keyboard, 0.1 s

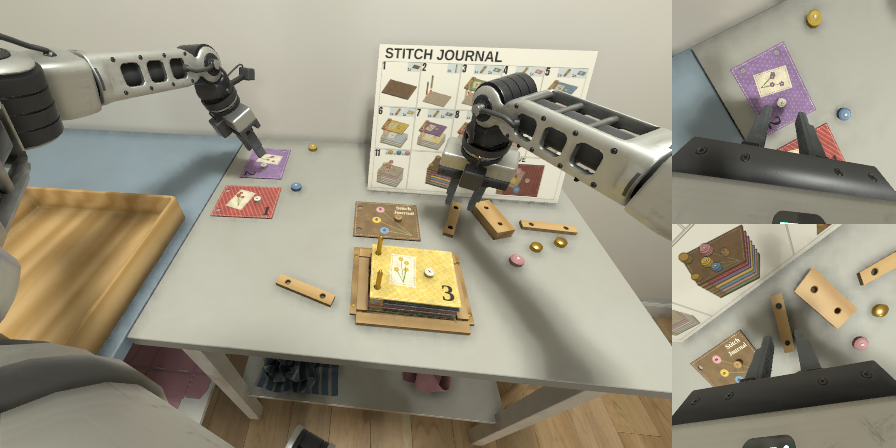R 241 373 426, 8 98 16, 90 0 -44, 30. L -192 369 607, 24 94 25, 72 0 -70, 34. Base. Head 25 46. Camera 438, 0 72 70, 100 0 0

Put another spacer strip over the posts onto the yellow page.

-
